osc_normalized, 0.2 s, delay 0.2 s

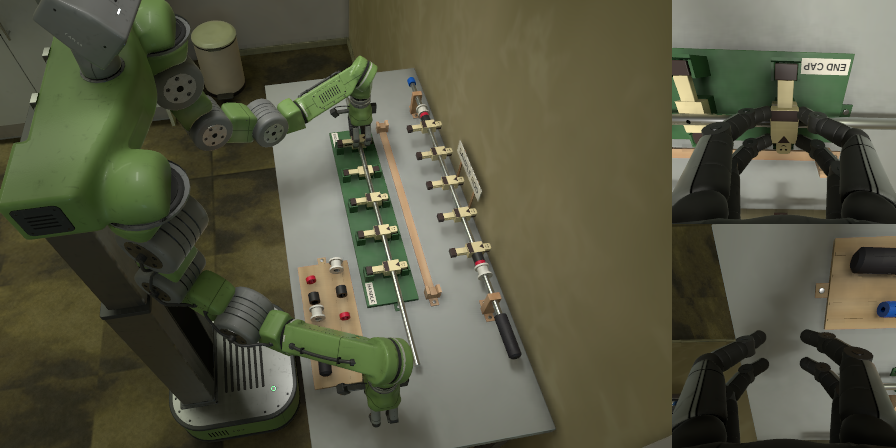R 425 -414 102, -1 -1 -100, 0 100 -1, 37, tips 19 -27 146, 18 26 146, -18 27 146, -18 -27 146. L 538 407 61, 0 0 -100, -1 100 0, 24, tips 19 20 145, 18 -20 145, -18 -20 145, -18 20 145. Base. Camera 297 -705 1231, 8 56 -82, 99 -16 -1

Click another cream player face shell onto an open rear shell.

[-0.004, -0.003, 0.000, 0.000, 0.000, 0.000, 0.40, 0.000, 0.000, 0.000, 0.000, 0.000, 0.000, 0.000, 0.000, 0.000, 0.000, 0.000, 0.000, -0.005, -0.005, -0.045, 0.000, 0.000, 0.000, 0.85, 0.000, 0.000, 0.000, 0.000, 0.000, 0.000, 0.000, 0.000, 0.000, 0.000, 0.000, 0.000, 0.000, 0.000, 0.000]
